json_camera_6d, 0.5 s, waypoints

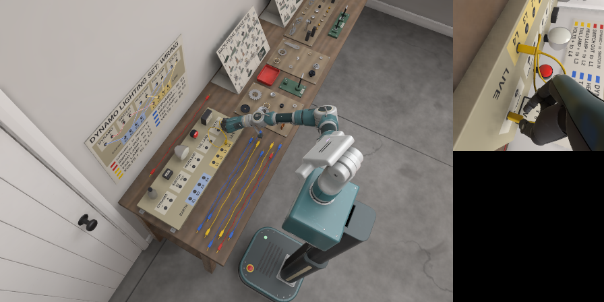R -11 -149 1707, -52 -32 80, -78 56 -28, 4, tips 14 34 123, 15 62 126, 7 45 63, -10 43 56, -22 42 51. Base. Camera 1482, 2 -46 -89
{"arm": {"position": [-0.011, -0.149, 1.707], "rotation": [0.357, 0.764, 0.538, -0.779, 0.561, -0.280], "gripper": 0.004, "thumb": [0.014, 0.034, 0.123], "index": [0.015, 0.062, 0.126], "middle": [0.007, 0.045, 0.063], "ring": [-0.010, 0.043, 0.056], "little": [-0.022, 0.042, 0.051]}, "base": [0.000, 0.000, 0.000]}

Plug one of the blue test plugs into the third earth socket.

{"arm": {"position": [-0.024, -0.065, 1.593], "rotation": [0.240, 0.958, 0.156, -0.844, 0.285, -0.454], "gripper": 0.013, "thumb": [0.014, 0.028, 0.124], "index": [0.015, 0.067, 0.125], "middle": [0.006, 0.045, 0.071], "ring": [-0.010, 0.041, 0.064], "little": [-0.022, 0.040, 0.058]}, "base": [0.000, 0.000, 0.000]}
